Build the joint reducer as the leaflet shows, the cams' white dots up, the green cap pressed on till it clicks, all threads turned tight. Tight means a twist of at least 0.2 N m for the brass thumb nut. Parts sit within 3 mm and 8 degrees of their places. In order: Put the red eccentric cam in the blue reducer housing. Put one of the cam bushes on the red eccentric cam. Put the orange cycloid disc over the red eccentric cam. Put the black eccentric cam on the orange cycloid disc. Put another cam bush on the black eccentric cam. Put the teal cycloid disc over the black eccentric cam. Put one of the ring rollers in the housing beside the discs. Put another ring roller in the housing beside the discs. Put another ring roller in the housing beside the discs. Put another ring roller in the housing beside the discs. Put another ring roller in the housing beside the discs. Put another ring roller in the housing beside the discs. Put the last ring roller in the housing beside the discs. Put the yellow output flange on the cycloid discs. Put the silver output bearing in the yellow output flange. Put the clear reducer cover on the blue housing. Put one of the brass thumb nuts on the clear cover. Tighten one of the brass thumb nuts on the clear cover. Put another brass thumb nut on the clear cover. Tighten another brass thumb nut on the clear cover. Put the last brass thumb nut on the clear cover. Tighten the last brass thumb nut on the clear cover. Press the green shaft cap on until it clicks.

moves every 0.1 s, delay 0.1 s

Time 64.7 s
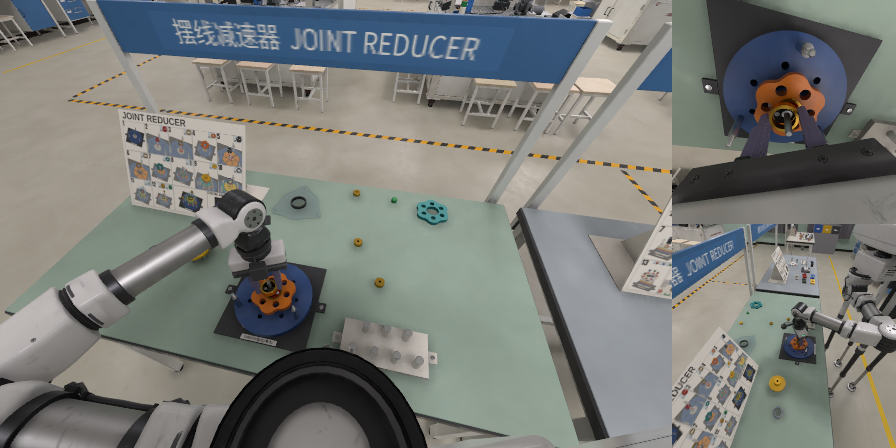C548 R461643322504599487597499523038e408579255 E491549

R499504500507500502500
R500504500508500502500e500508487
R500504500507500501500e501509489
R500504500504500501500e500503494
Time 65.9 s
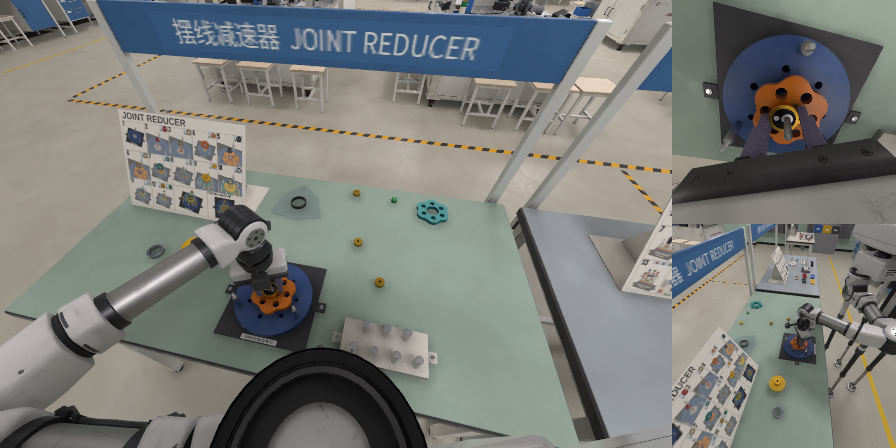C548 R461646322501600500597499523044e408582248 E491549

hold
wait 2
R500487500500500501500
R502474501
R506469504500499501500
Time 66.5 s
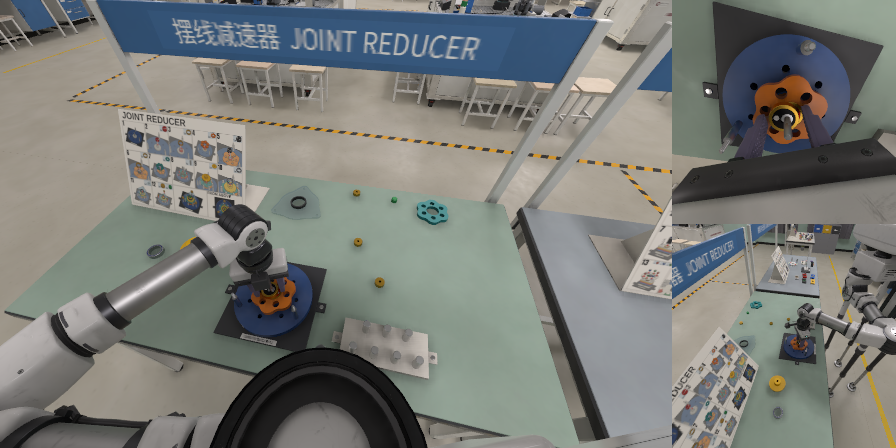C548 R461643322500600500597500523048e408579249 E491549

R512473507
R518481511500497500500
R524489515500496500540
R533496521500495500540
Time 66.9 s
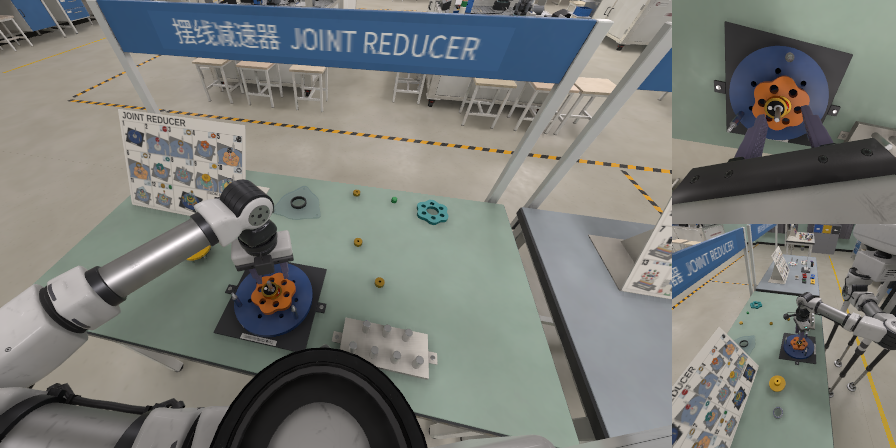C548 R467633325500600500596500526048e409574259 E491549

R542500526500494500540e512500556
R547504529500493500540e517502561
R547506529500493500540e521503559
R546507529500493499527
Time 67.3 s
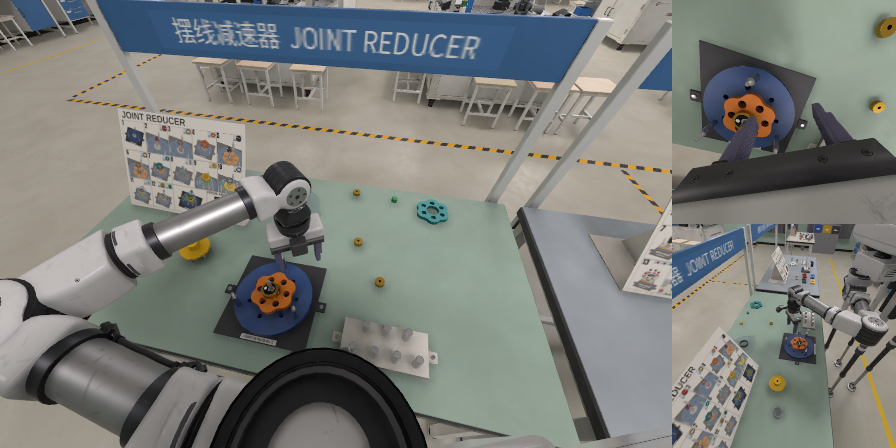C548 R484633336499600499594501535088e415574283 E491549

R546508529501493499500
R547507529501493500500
R547507528501493500500
R546507529501493499500
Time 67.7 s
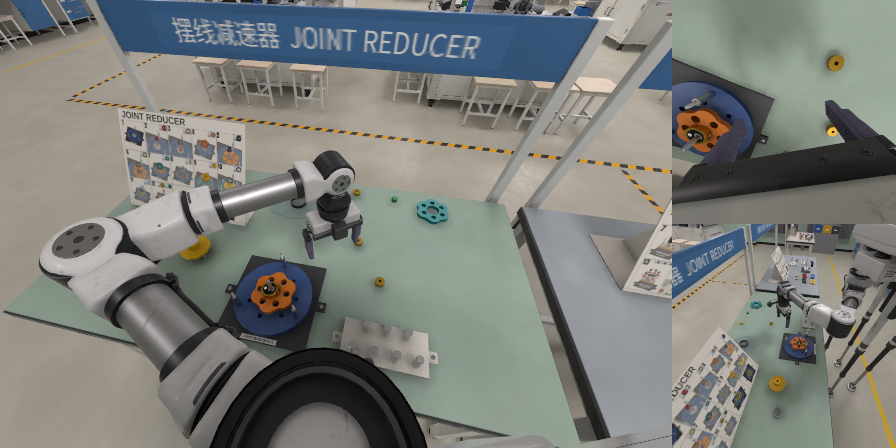C548 R501635347500600499590501543109e425574300 E491549

R546508529500493499500
R546507529500493500500e541509538
R547507529501493500500e542509534
R547507528501493500500e543506530
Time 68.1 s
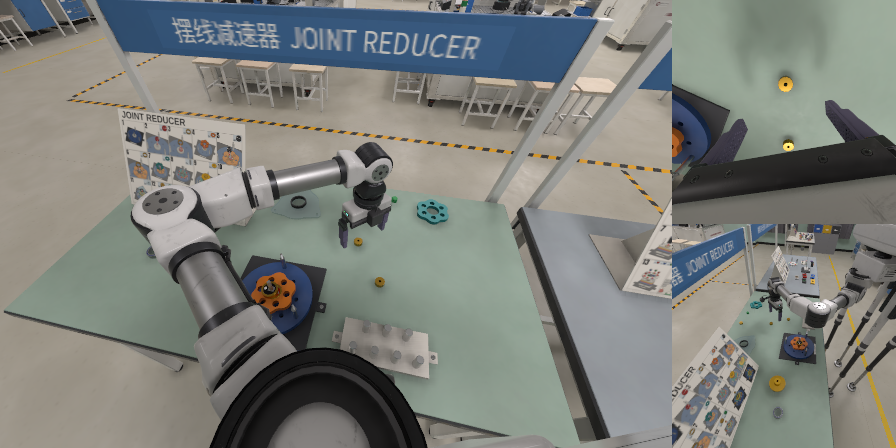C548 R523640361500600499584501554109e446579321 E491549

R546508528501493499500e545505527
R546507529501493499500
R546507529501493500500
R546506529501493500500
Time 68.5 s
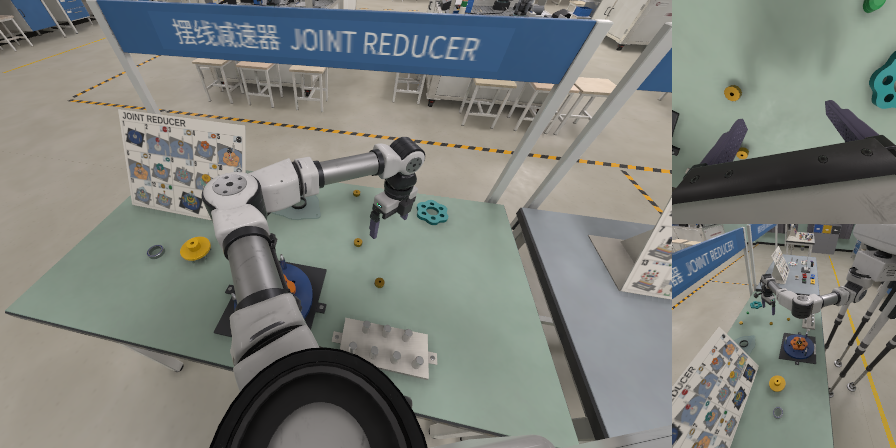C548 R540643371500600499579501561109e460579330 E491549

R546507529501493499500
R546507530501493499500
R546507530501493500500
R546506529501493500500
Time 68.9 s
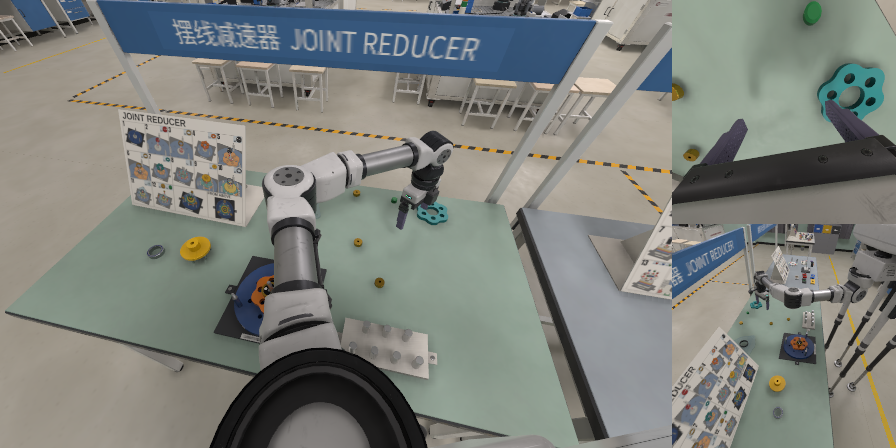C548 R559646383500600499572501569109e483581337 E491549

R543507527501493499500
R533509522501495499500
R522510515501497499500
R510507508501498500500
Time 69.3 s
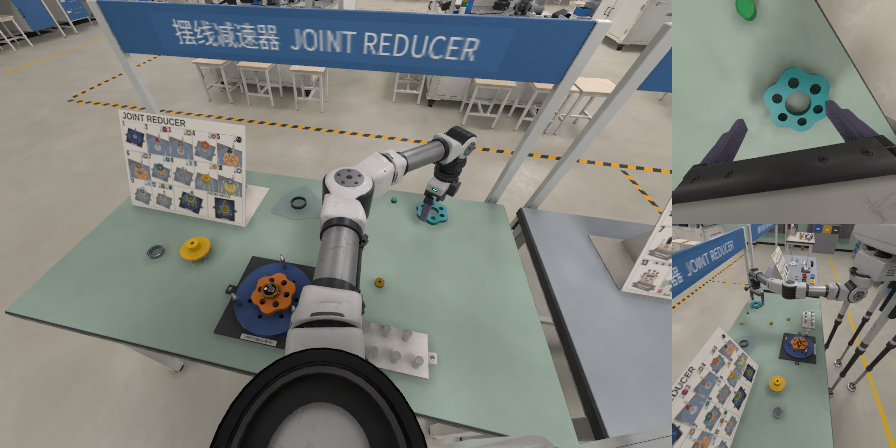C548 R578650395500600499565501576109e511584337 E491549

hold
hold
hold
hold
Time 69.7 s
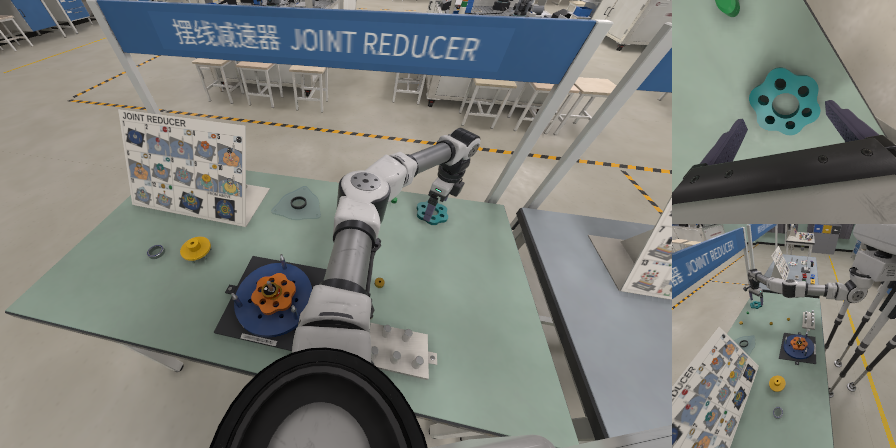C548 R579651396499600500564501577109e512584337 E491549

hold
hold
R499505504
R498510507500500499500
R499512505
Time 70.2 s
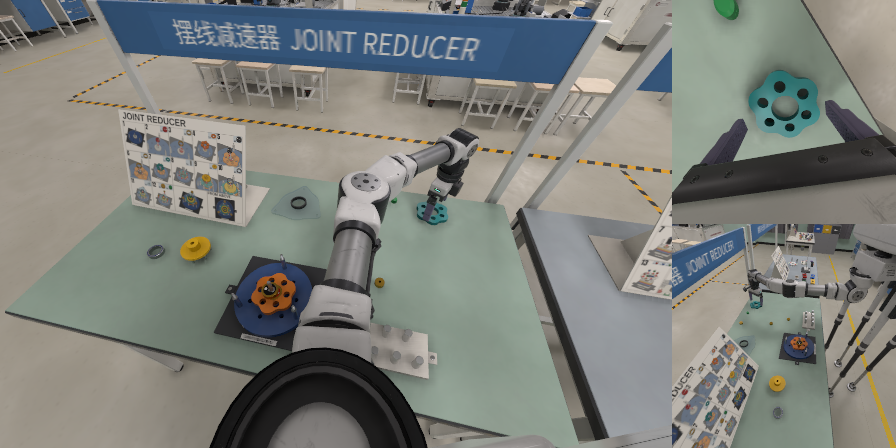C548 R579653398500600500564500577109e513585337 E491549

R499510502
R500508500
R500507500
R500505500
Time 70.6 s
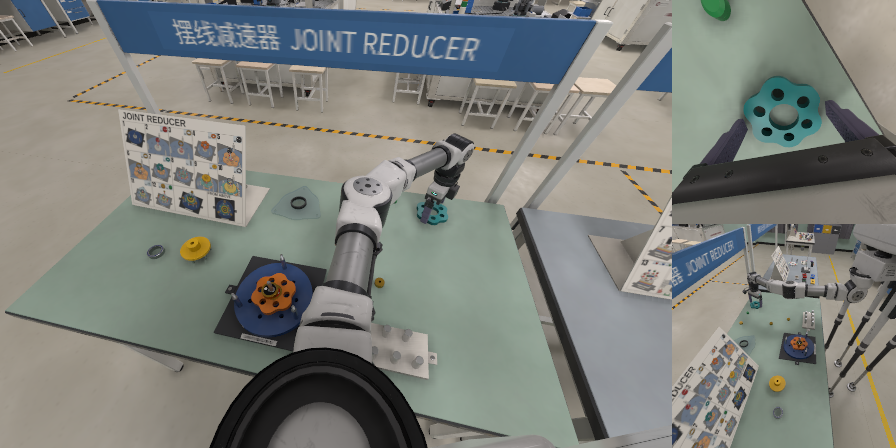C548 R579657398500600500564500577109e514587336 E491549

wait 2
R500500500500500500460
R500500500500500500460
R500500500500500500460
hold
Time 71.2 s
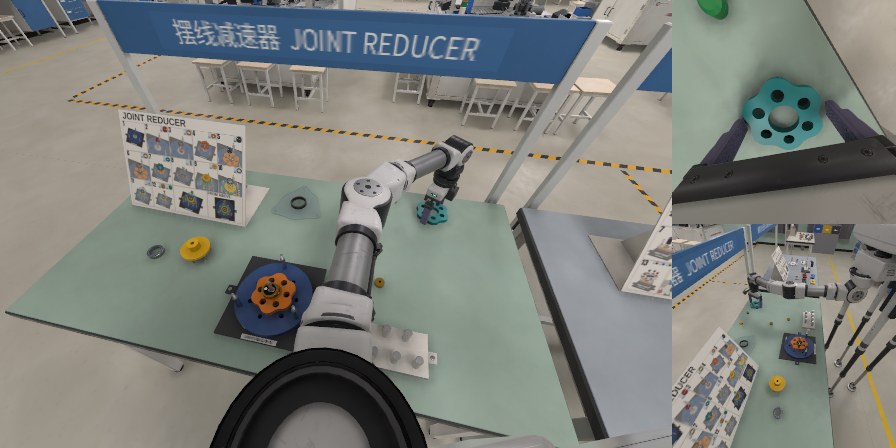C548 R579657398500600500564500577104e514587336 E491549

R500500500500500500460
R500500500500500500490
R500500500500500500490
R500500500500500500490
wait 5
R497492498500501500500
R492485495
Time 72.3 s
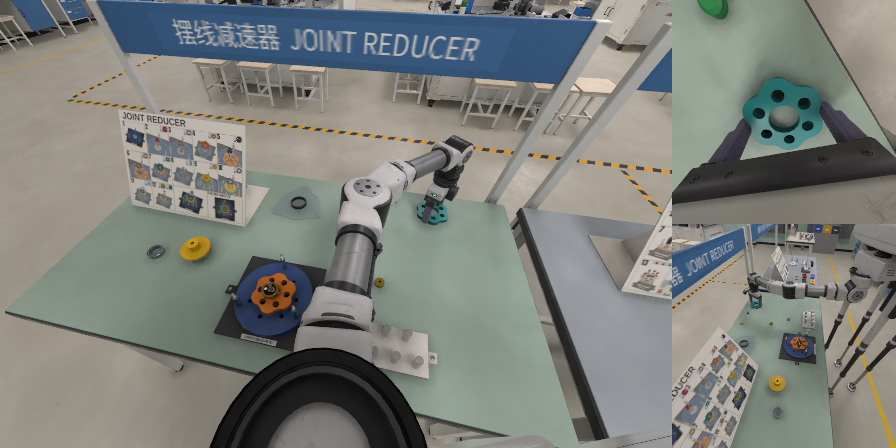C548 R579657398500600500564500577095e513587336 E491549

R480484489500502500500
R469488480500504500500
R459491474499506501500
R454491471499506501500
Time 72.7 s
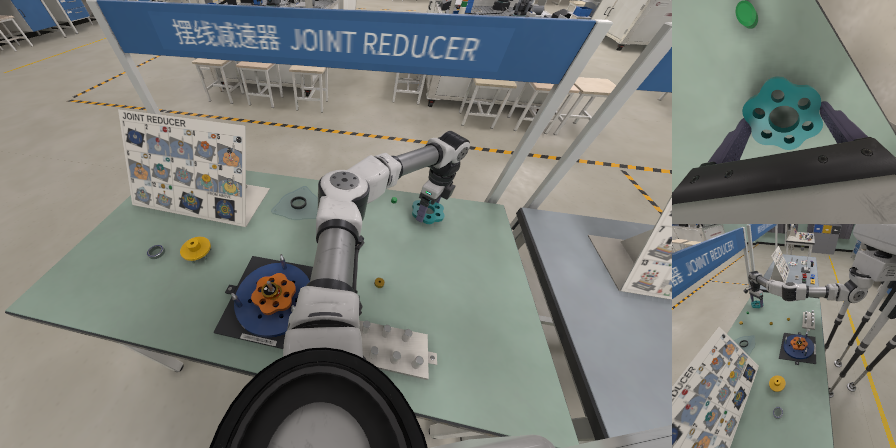C548 R569651392501600501567499574095e494583338 E491549

R452490470499506500500e440496493
R452491470499506500500e441499488
R452491470499506500500e445497485
R452490470498506500500
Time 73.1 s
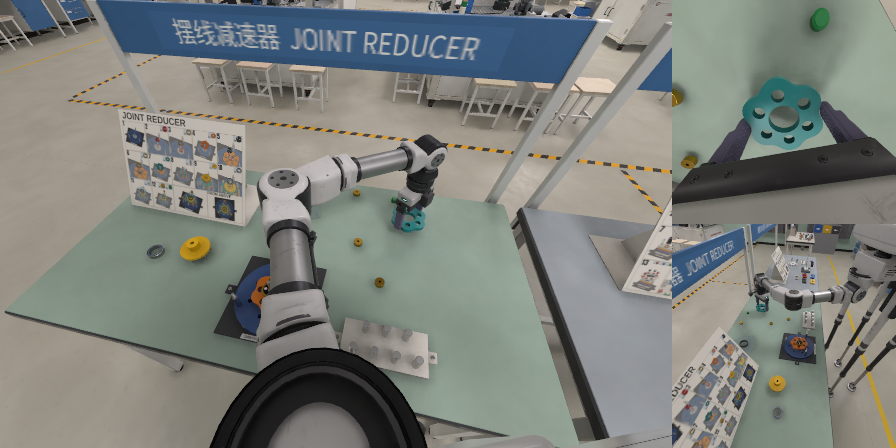C548 R552648381501600501573499568095e475582335 E491549

R452490470498507500500
R452490470498507500500
R452491470498506499500
R452491470497506499500
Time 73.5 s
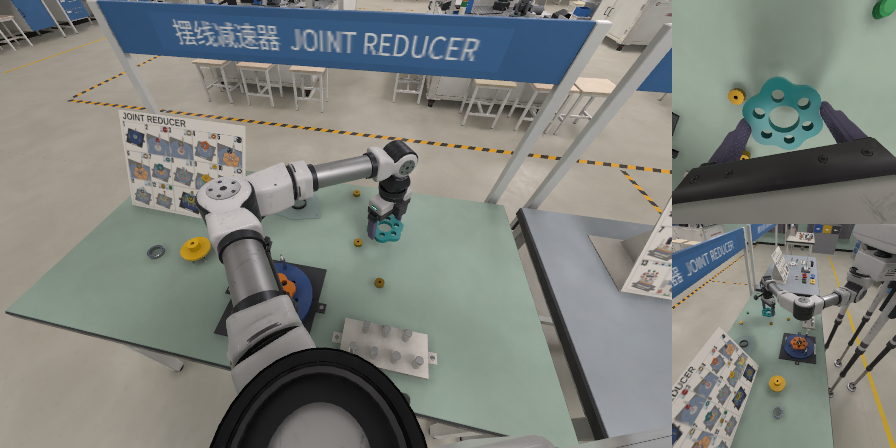C548 R530643367501600499580500560095e448579322 E491549

R452490470497506499500
R453490470497507500500
R453490470498507500500
R452490470498506499500e463500457
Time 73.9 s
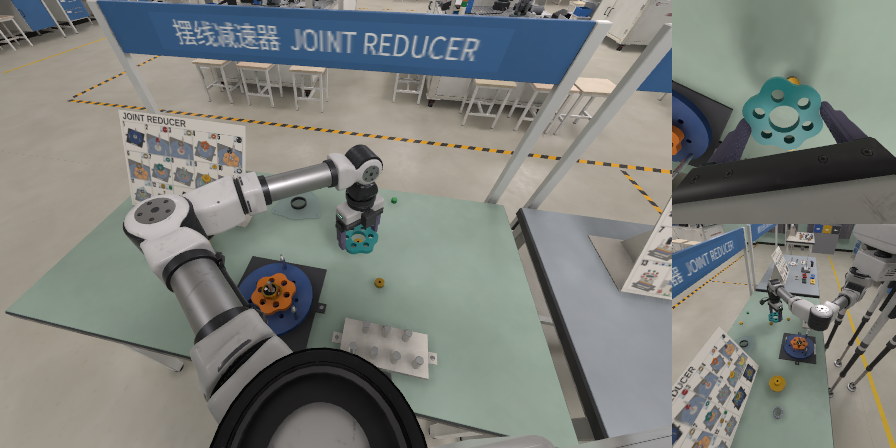C548 R511639354503600496585500553095e430577307 E491549

R452490470498506499500
R452490471497506499500
R452491471497506500500
R453490470498506500500
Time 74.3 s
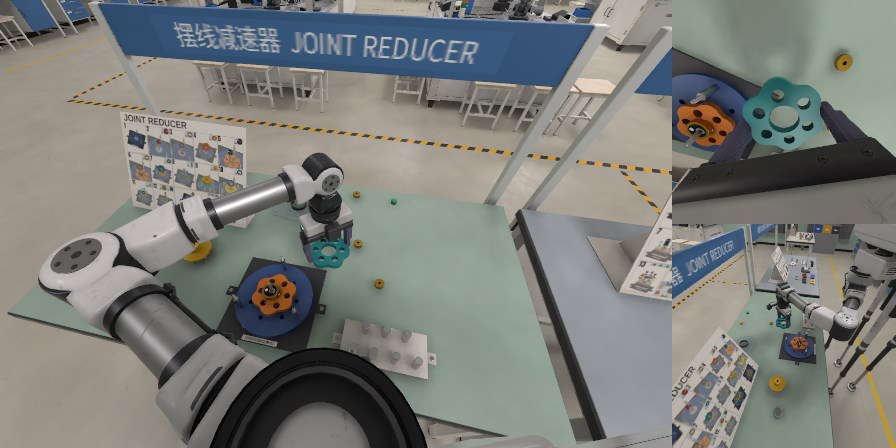C548 R493637343504600494589500546095e420578292 E491549

R452492470498507500500
R452493470497507499500
R455497472497506499500
R460501475498505500500
